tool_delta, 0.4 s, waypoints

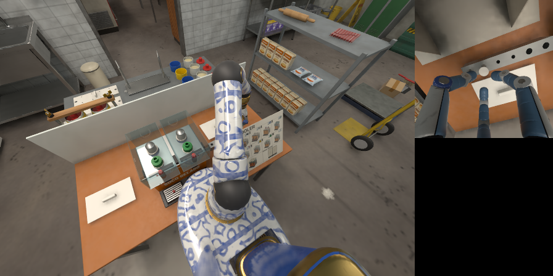R 190 740 583, 1 100 -10, -94 4 34, 32, tips 0 -24 146, 20 12 146, -21 12 147. Base. Camera 879, 0 84 55, 100 0 0

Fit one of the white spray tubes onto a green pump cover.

R500500510500499500501t500500500i500500500m500500500 B500500500
